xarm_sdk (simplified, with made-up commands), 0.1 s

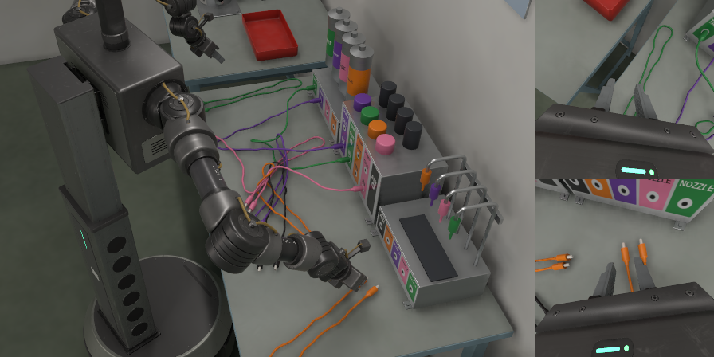R 303 -652 68, 57 5 -82, 9 -100 -1, 34. L 535 300 159, 58 0 -82, 0 -100 0, 34. Base. Camera -487 -1296 1420, 44 56 -70, 79 -62 -1
right.set_servo_cartesian([302.6, -651.9, 68.3, -179.7, -34.8, 4.9])
right.set_gripper_position(260)
left.set_servo_cartesian([534.7, 299.7, 158.8, -180.0, -35.3, 0.2])
left.set_gripper_position(265)
base.move(0.0, 0.0, 0.0)

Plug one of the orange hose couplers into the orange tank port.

right.set_servo_cartesian([302.3, -651.9, 61.0, -179.8, -34.7, 4.8])
left.set_servo_cartesian([534.9, 300.1, 158.6, -180.0, -35.3, 0.2])
base.move(0.1, 0.0, 0.0)
